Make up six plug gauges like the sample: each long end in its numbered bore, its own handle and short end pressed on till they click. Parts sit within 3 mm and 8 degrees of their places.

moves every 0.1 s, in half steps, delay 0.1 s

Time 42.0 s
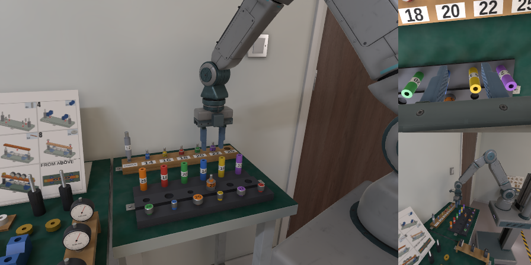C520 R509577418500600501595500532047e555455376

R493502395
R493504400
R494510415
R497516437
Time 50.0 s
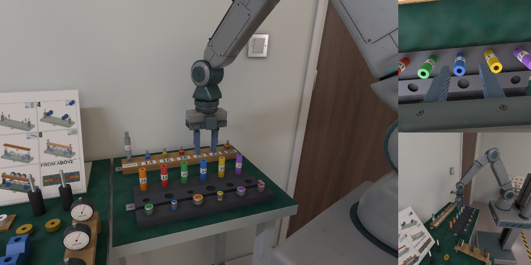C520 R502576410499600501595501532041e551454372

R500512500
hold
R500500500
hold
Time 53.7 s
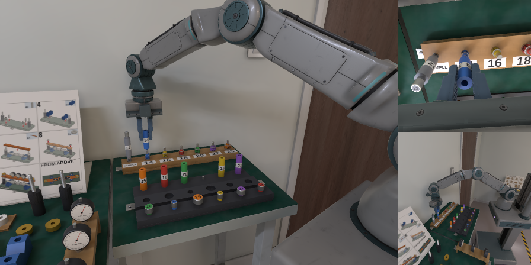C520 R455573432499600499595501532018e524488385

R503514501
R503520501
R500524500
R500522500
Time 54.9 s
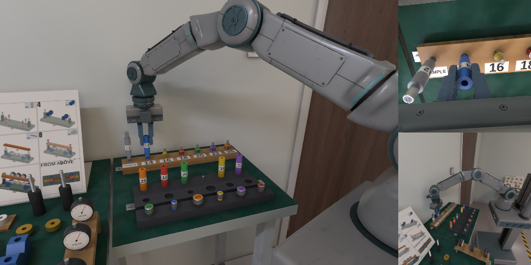C520 R455577432499600499595501532018e523489386

hold
R502502499500500500521
hold
hold
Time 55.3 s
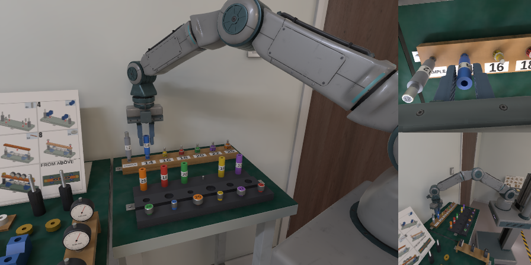C520 R455578432499600499595501533039e524489386

hold
R498480501
R498448501
R521432493
R562448481500500500503
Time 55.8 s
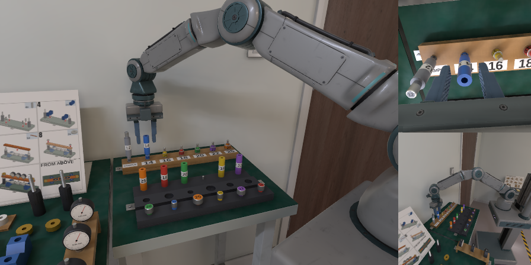C520 R455572432499600499595501533039e526485385

R597476470
R609496466
R610506466
R610510466
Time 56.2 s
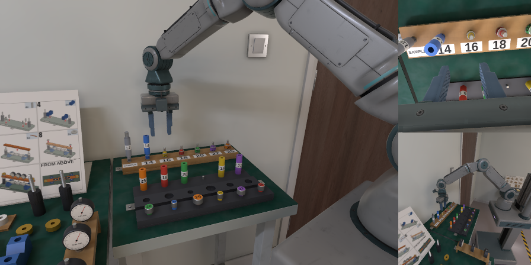C520 R473567427499600499595501532042e539467380

R610512466502500499500
R610516466
R611518467
R611520467
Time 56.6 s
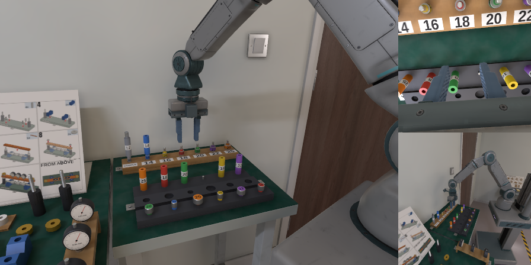C520 R496570420499600501595501532042e551456375

R600522471
R584526475
R556526482
R528522493
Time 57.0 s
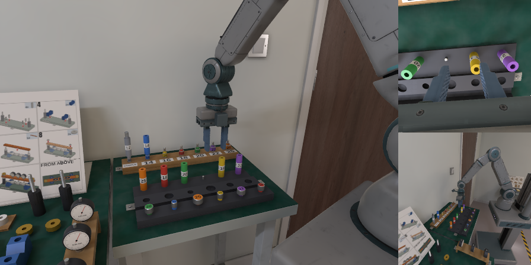C520 R515575415499600501595501532042e558452373

R506516499
hold
hold
hold
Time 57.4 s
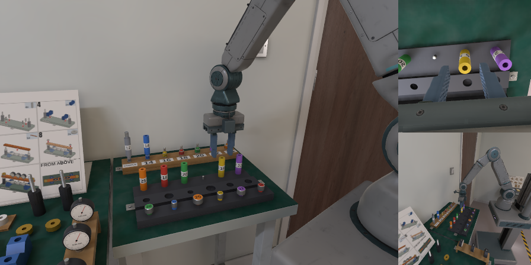C520 R516578414499600500595500532042e557452374

hold
R500532500
R500560500
R500560500e481530532
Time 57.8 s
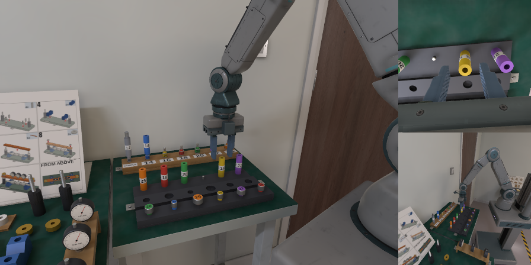C520 R517584414500600500595500532042e555455377

R500532500e491516518
Re499504507
hold
hold
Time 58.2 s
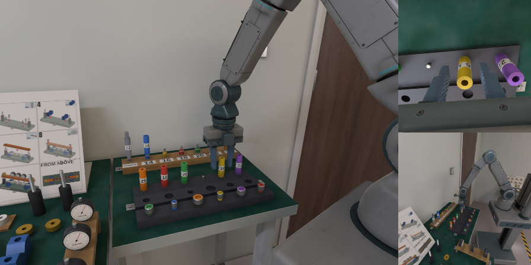C520 R516588414499600500595500532042e553457379

R500500500500500500460
R500500500500500500460
R500500500500500500476
hold
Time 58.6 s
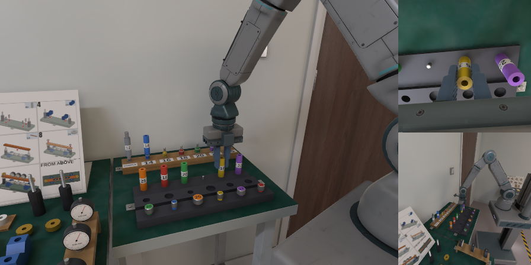C520 R516588414499600500595500532018e553457379

R500496500
R500472500
R493448504
R463444519
R427456538
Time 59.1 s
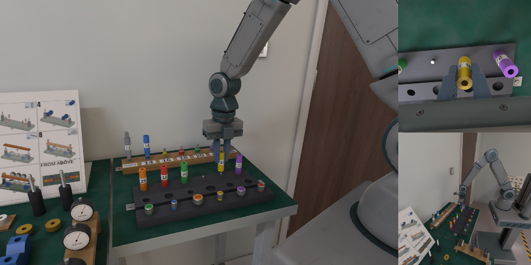C520 R514580415499600501595501532018e556454376

R401468549
R398472550
R398476550
R398478550
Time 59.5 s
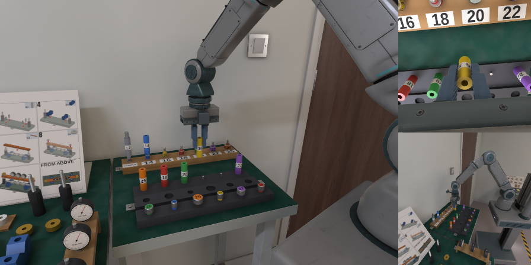C520 R494574425500600500595500532018e547461380

R396482551
R400484550
R412492543
R431502536
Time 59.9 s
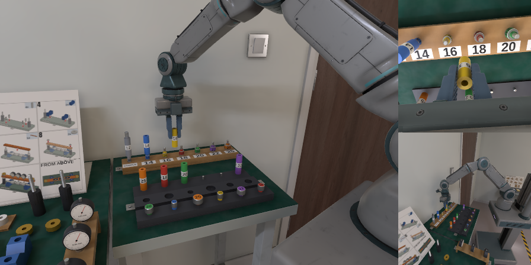C520 R474571435500600500595500532018e536474385

R461510520
R484514508
R498510501
hold
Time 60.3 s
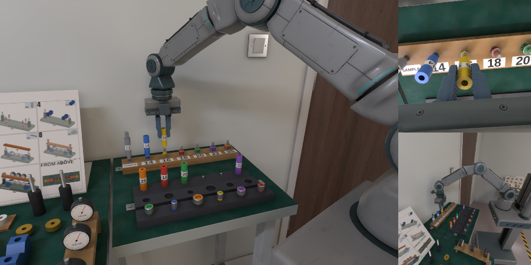C520 R469573437499600500595500533018e532479387

hold
hold
R502502499
R502506499
R500514500
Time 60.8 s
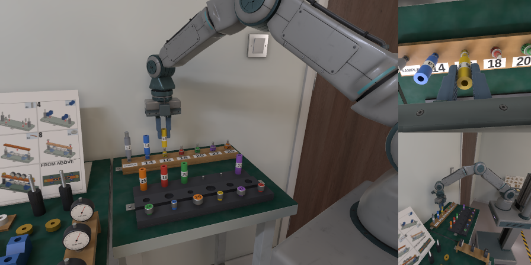C520 R469573437499600500595501532018e532479387

R500520500
R500522500
R500522500
R500520500
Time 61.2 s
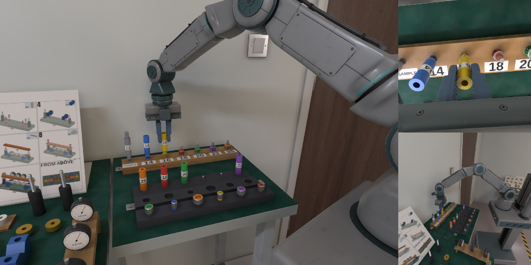C520 R469577437499600500595501532018e531481387

R502522499
R500514500
R500504500
R500502500
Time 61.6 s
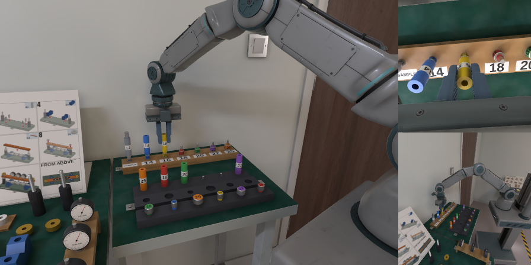C520 R469578437499600500595501532018e531481388

hold
hold
R502502499499500498521
hold
R500502500500500500500
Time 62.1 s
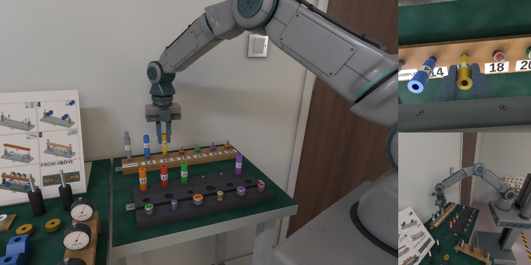C520 R469578437500600500595500532039e531481388

hold
R500480500
R500448500
R502434479
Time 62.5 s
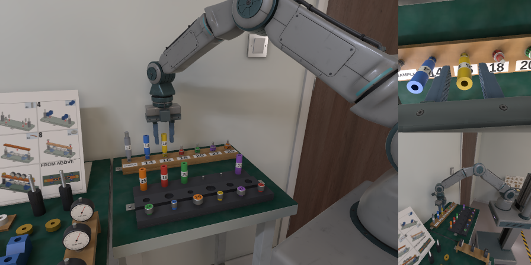C520 R469576437500600500595500532039e532479387

R508450442500500500503
R510482407
R512504393e516446453
R514518392
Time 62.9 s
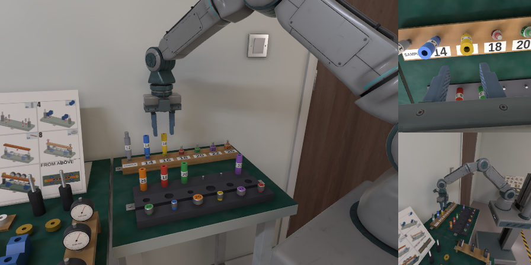C520 R470568424499600500595500532042e535468378

R515526393
R513530403
R511532420
R507530449
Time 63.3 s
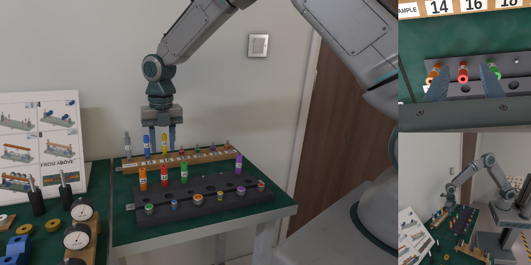C520 R473573404499600500595500532042e536462370

R503526476
R501518493
hold
R501502502
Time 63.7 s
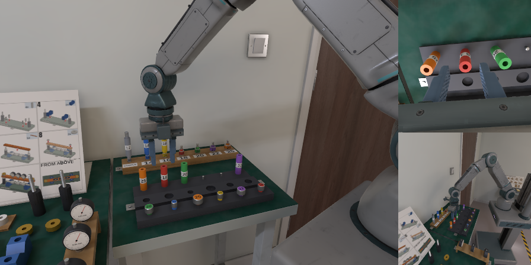C520 R474578399500600500595500532042e535463369

hold
hold
R500532500
R500560500
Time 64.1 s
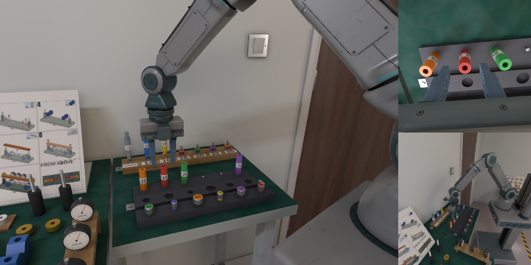C520 R474578399499600500595500532042e534464370

R500560500
R500530500
R502508499
hold
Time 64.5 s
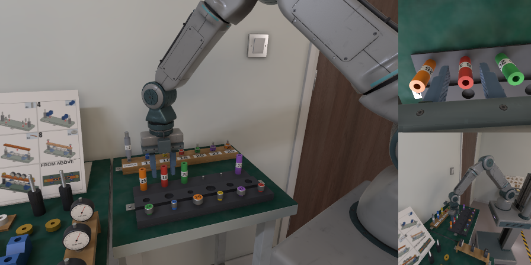C520 R474588399500600500595500532042e531468372

hold
R500500500500500500460
R500500500500500500460
R500500500500500500460
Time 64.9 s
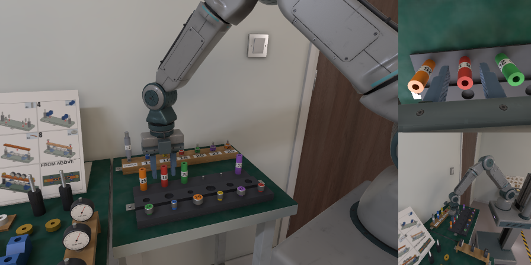C520 R474588399500600500595500532018e531468372

R500500500500500500482
R501494502
R501472502
R501448506
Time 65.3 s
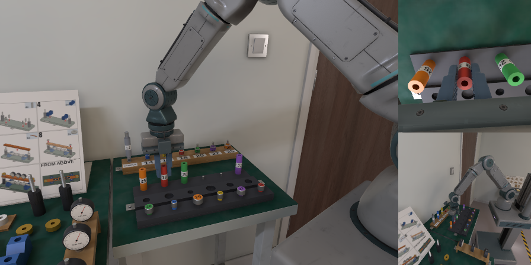C520 R474586399500600500595500532018e531467371

R508444532
R514454567
R519468589
R521472593
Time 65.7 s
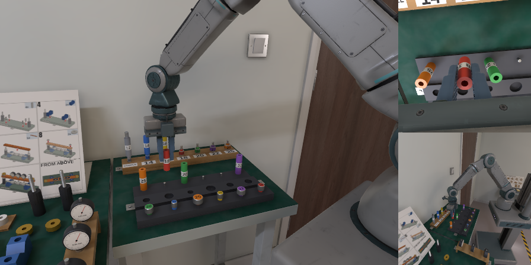C520 R476576410500600500595500532018e536464374

R520476591
R521478593
R522482595
R520484591
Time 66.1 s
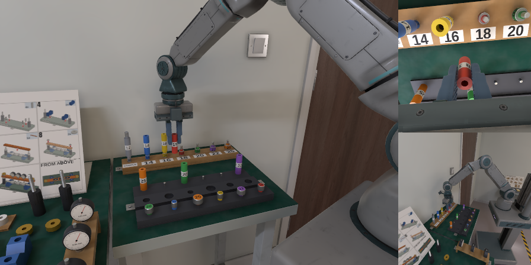C520 R480572429500600500595500532018e540468382

R516492579
R514500562
R510510537
R503516514
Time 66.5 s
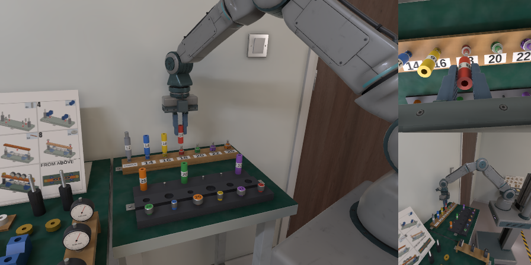C520 R483571442500600500595500532018e541473388

hold
R499504498
hold
hold
R500500500
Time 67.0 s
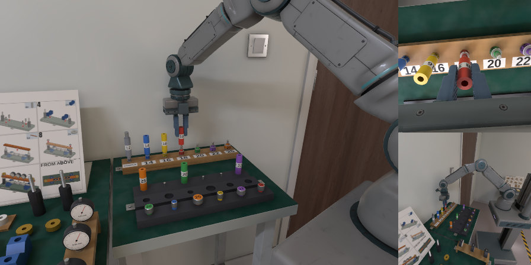C520 R483573442500600500595500532018e540474389

hold
R502504499
R502510499
R502518499
R500522500
R499522498
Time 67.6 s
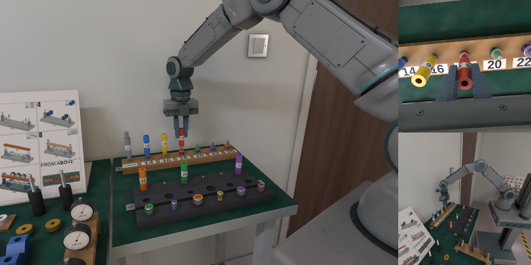C520 R483576442500600500595500532018e540475389

R500520500
R500520500
R500518500
R500508500
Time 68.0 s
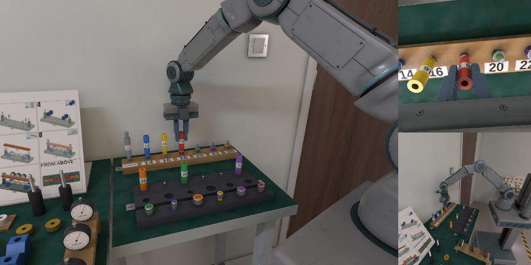C520 R483578442499600501595500532018e539476390

R500502500
hold
hold
R500502500500500500521
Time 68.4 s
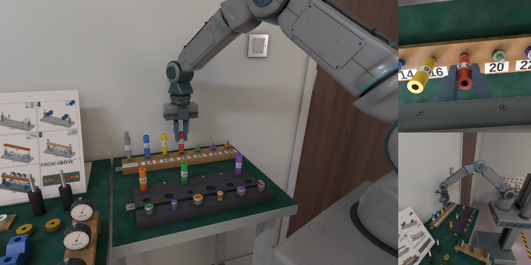C520 R483578442500600500595500532018e539476390

hold
hold
hold
R502494499
R500464500
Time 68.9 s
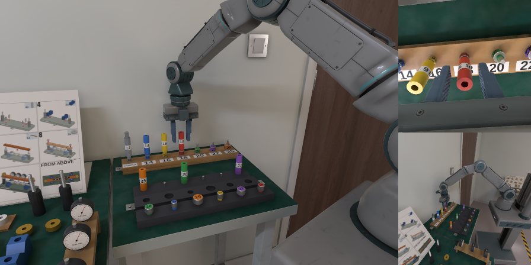C520 R483578442500600500595500532039e539476390

R501436493
R505438461500500500503
R510468423500500500503e523446457
R510494398
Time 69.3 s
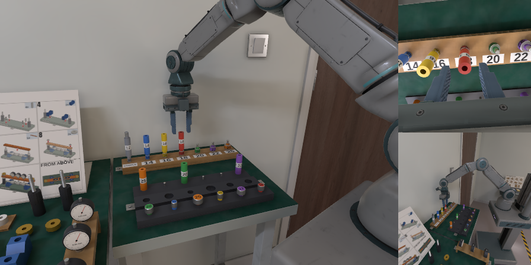C520 R484568437500600500595500532042e543467384

R514510392
R515522393
R514528396
R511532413
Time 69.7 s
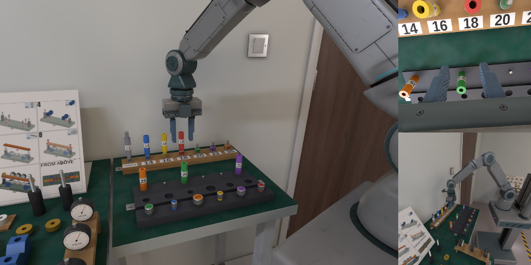C520 R486571416499600501595500532042e544459374

R508532433
R504530464
R502522486
R501512497
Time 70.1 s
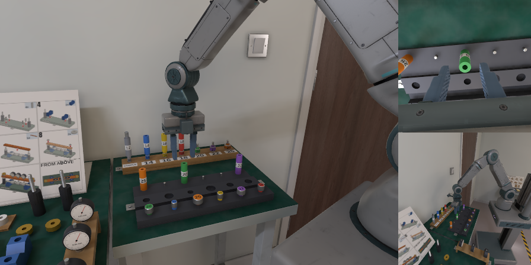C520 R488577404499600501595500532042e543458371

hold
hold
R500534500
R501562502
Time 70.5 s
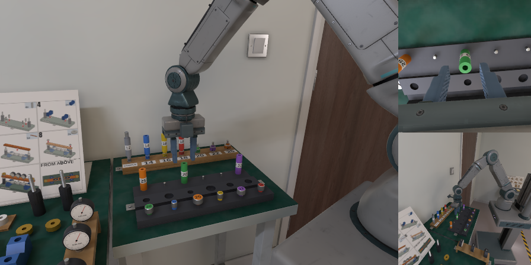C520 R488578404499600500595500532042e542459372

R502560499
R500530500
R502508499
hold
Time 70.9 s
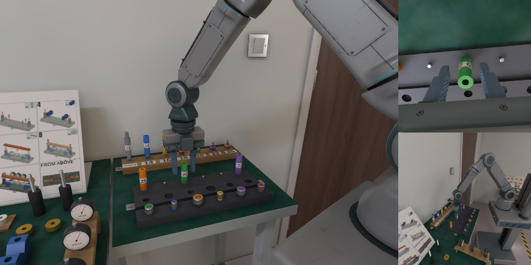C520 R488588404500600500595500532042e538463374

hold
R500500500500500500460
R500500500500498500460
R500500500500498500467
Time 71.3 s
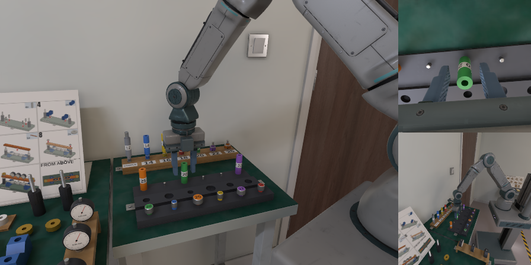C520 R488588404500600500595500532020e538463374

hold
R500494500
R498472501
R501450506
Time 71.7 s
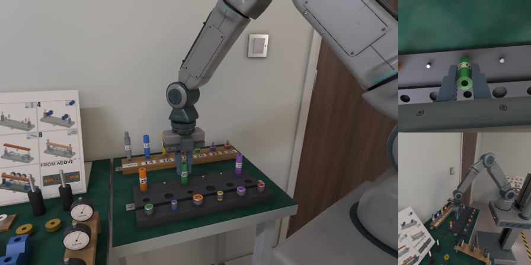C520 R488587404500600500594500533018e539462374

R508444534
R516454566
R519466589
R521472593
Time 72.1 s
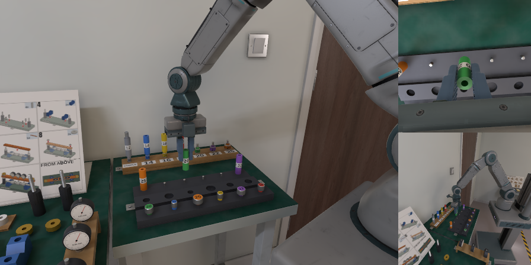C520 R490577413500600500594500533018e544460376

R520476591
R521478593
R519482594
R520484591
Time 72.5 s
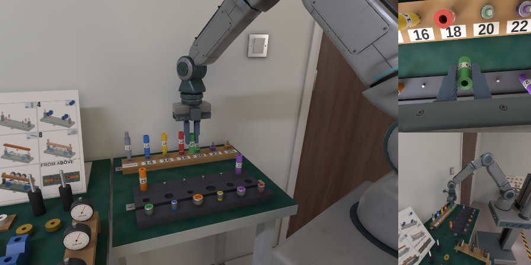C520 R494572432500600500594500533018e548464384

R517492581
R515500564
R508510537
R502516512
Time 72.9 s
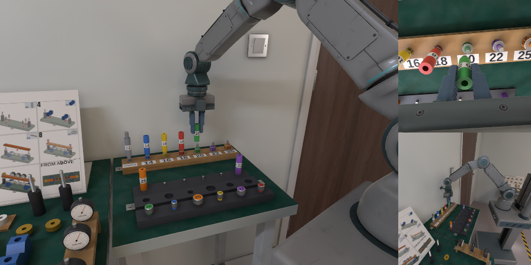C520 R497571446500600500594500533018e548469390

R500512500
hold
hold
hold
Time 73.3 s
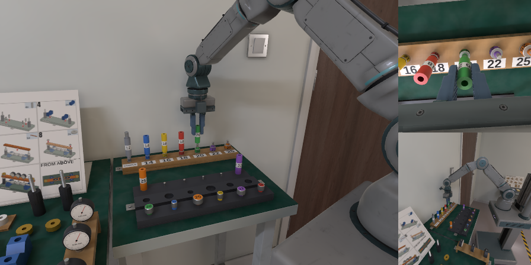C520 R497573447500600500594500533018e548470390

R500502500
R500506500
R502514499
R502520499
R500522500
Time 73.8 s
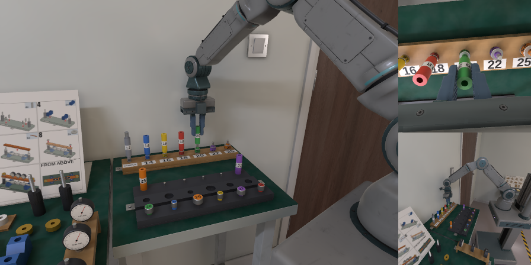C520 R498575447500600500594500533018e548471391

R500522500
R500520500
R500520500
R500514500
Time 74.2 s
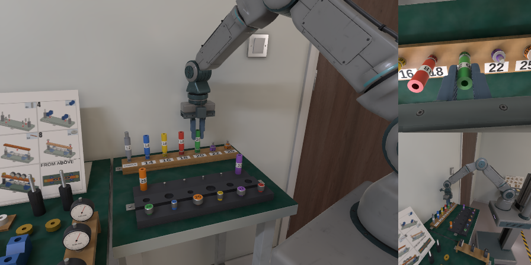C520 R497578447499600501594500533018e547472392

R500504500
R500502500
hold
hold
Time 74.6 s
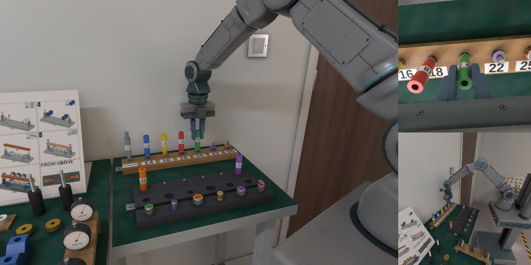C520 R497578447500600500594500533018e547472392

R500502500500500500521
hold
hold
hold
R502480499
